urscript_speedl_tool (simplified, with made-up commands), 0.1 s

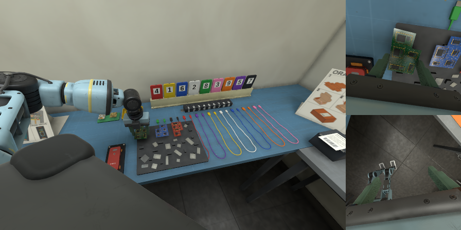R 458 239 -44, 0 100 0, 88 0 -48, 110. L -166 509 413, 0 100 0, 100 0 10, 63. Base. Head 29 43. Camera 1380, 0 68 73, 100 0 0

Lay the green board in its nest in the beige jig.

right: speedl(in_tool([0.000, 0.000, 0.000, 0.00, 0.00, 0.00]), a=5)
right: rq_move(0)
left: speedl(in_tool([-0.110, -0.121, -0.032, -0.01, 0.01, 0.64]), a=5)
left: rq_move(117)
set_base([0.000, 0.000, 0.00])
set_head([0.00, 0.00])
